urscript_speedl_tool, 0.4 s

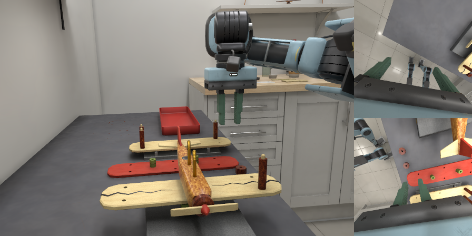R 121 156 652, 0 100 1, -99 0 -12, 27. L 219 86 177, 0 100 0, -37 0 93, 110. Base. Camera 288, -1 22 97, 100 3 0

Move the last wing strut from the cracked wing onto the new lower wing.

speedl(in_tool([0.264, 0.018, -0.028, 0.00, 0.00, 0.00]), a=5) # right
rq_move(193) # right
speedl(in_tool([0.000, 0.000, 0.000, 0.00, 0.00, 0.00]), a=5) # left
rq_move(0) # left
set_base([0.000, 0.000, 0.000])
